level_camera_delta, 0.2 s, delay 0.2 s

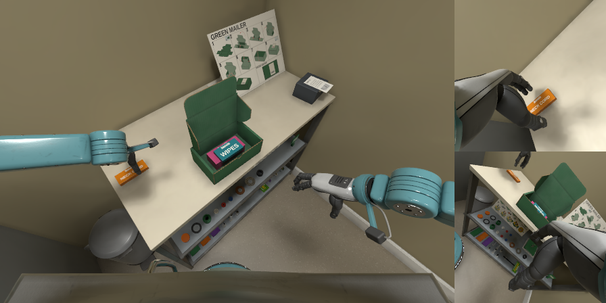R 241 510 200, 0 100 0, -71 0 71, 96, tips 15 -12 123, 21 104 125, 4 106 125. L -305 520 328, 0 100 -1, 65 -1 -76, 68, tips 15 -5 125, 21 -88 126, 4 -89 125. Base. Head 0 54. Camera 623, 0 81 58, 100 0 0

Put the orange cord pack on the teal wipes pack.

R500500500t500500500i500502499m500500499 L453526516500500500501t500500500i500501500m500500500
